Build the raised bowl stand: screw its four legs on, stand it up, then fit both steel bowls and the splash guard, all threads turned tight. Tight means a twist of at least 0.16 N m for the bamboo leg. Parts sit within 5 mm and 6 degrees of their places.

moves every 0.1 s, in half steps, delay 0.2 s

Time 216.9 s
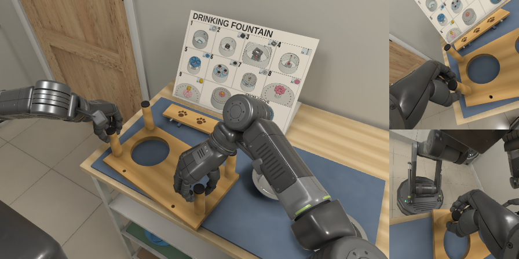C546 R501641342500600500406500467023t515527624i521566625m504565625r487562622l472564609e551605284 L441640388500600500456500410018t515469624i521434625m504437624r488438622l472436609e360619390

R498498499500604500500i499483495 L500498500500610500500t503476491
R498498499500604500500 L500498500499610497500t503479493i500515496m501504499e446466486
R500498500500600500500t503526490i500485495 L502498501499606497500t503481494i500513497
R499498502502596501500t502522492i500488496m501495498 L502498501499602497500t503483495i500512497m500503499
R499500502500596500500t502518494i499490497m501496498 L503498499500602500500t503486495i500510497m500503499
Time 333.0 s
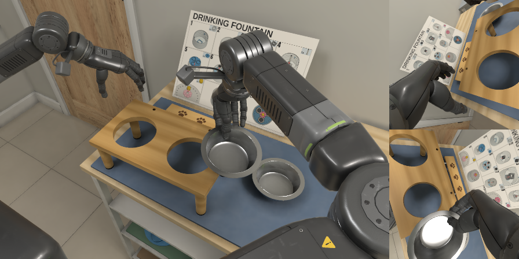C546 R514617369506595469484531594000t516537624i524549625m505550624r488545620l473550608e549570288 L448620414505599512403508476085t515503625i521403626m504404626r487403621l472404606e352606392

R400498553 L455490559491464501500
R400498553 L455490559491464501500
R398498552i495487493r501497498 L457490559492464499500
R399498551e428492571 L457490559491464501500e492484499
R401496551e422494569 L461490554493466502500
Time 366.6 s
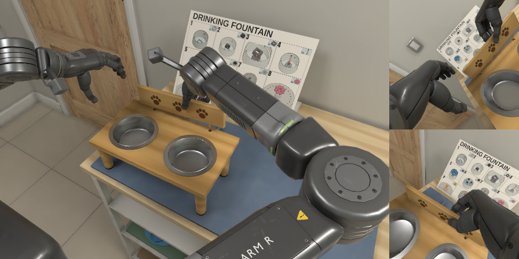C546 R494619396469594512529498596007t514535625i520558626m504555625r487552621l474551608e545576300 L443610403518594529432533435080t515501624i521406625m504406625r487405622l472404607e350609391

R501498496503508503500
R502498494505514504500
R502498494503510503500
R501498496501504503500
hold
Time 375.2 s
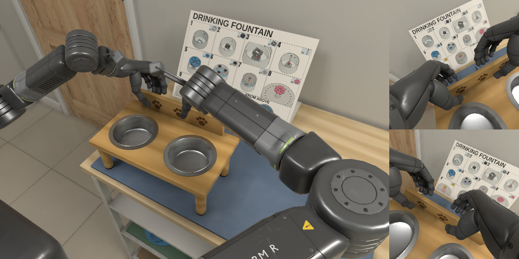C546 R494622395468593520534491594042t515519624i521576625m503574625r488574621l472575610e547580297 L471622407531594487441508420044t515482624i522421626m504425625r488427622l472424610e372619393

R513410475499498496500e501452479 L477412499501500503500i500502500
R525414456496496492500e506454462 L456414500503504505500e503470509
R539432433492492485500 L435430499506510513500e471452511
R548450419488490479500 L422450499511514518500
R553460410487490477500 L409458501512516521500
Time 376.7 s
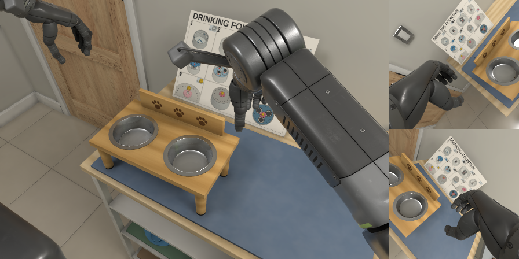C546 R521590352500600501518500598044t515517624i521576625m503576625r488577621l472579609e553565262 L426590408500600500422500437045t515483624i521424626m504423625r488423622l472421610e348593393

hold
hold
hold
L499498497
hold
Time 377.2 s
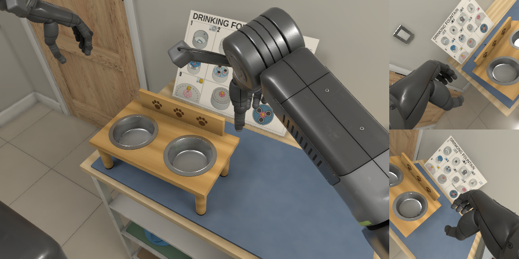C546 R521590353500600500518500598044t515517624i521576625m503576625r488577621l472579609e553565262 L426590409500600500423500437045t515483624i521424626m504423625r488423622l472421610e349593393

hold
hold
hold
hold
hold
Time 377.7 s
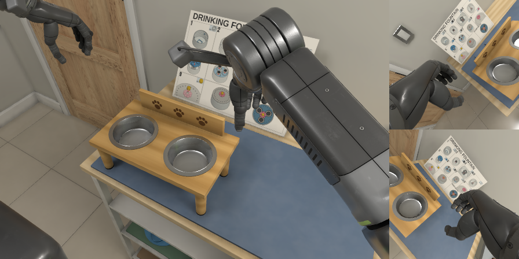C546 R521590353500600500518500598044t515517624i521576625m503576625r488577621l472579609e553565262 L426590409500600500423500437045t515483624i521424626m504423625r488423622l472421610e349593393

done
